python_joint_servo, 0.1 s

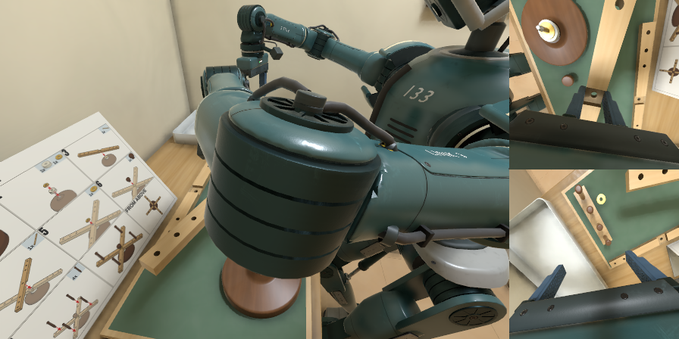R joints 104 53 -83 101 -77 106 -110, 442 -250 231, -1 1 -100, 32 95 0, 110. L joints 108 29 -102 102 -75 84 -40, 436 88 153, 1 0 -100, 94 -35 1, 32. Torso joints 376. Base. Camera 314 478 474, 15 -81 -57, -99 -16 -2
right.servo_j([1.814, 0.917, -1.447, 1.769, -1.346, 1.849, -1.926])
right.gripper.move(0.110)
left.servo_j([1.890, 0.514, -1.772, 1.788, -1.315, 1.470, -0.695])
left.gripper.move(0.032)
torso.move(0.376)
base.move(0.000, 0.000, 0.000)

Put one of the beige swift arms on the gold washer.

right.servo_j([1.815, 0.917, -1.446, 1.770, -1.347, 1.850, -1.925])
left.servo_j([1.900, 0.675, -1.780, 1.954, -1.331, 1.477, -0.820])
left.gripper.move(0.000)
